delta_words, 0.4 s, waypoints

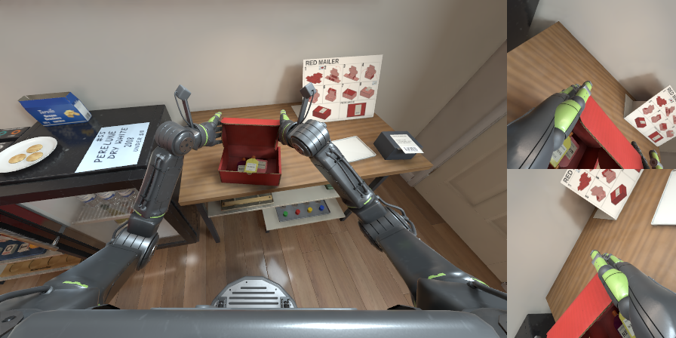R 27 336 475, -82 26 51, 57 47 67, 30, tips 56 103 75, 26 144 97, 4 154 102, -17 147 94, -39 122 86. L -50 343 463, 89 25 37, 45 -47 -76, 30, tips 55 -104 74, 27 -144 97, 4 -153 102, -16 -145 97, -40 -123 85. Base. Head 0 50. Camera 1377, 0 77 64, 100 0 0

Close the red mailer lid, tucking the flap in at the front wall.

R left 4 down 20 near 37 tipaway 13 ccw 1 tipright 1 close 1t500500500i500499501m500500500r499494507l500499502 L right 1 down 25 near 34 tipaway 13 cw 1 tipright 1 close 1t500500500i500500500m500500500r497505505l501500501 B500500500
